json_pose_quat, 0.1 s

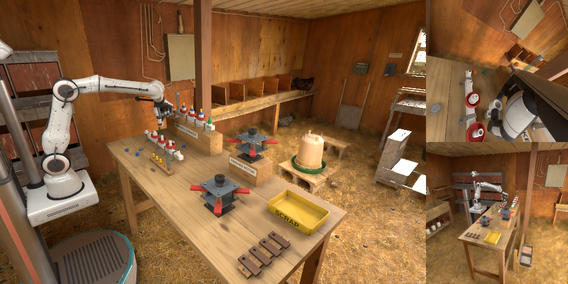R 659 55 1032, 4 3 -100, 60 79 5, 11, tips 25 44 154, 25 88 156, 9 64 89, -14 61 80, -31 59 72. Base. Camera 76 -1236 1522, 56 72 -41, 79 -61 0
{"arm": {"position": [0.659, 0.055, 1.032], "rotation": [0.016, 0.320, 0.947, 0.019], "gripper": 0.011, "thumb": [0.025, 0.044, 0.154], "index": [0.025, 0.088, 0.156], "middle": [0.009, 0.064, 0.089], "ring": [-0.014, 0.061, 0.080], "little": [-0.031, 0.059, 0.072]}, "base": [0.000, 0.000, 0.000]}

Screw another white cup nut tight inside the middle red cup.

{"arm": {"position": [0.647, 0.035, 1.030], "rotation": [0.003, 0.196, 0.980, 0.023], "gripper": 0.000, "thumb": [0.025, 0.053, 0.150], "index": [0.027, 0.079, 0.152], "ring": [-0.015, 0.061, 0.080], "little": [-0.030, 0.059, 0.073]}}
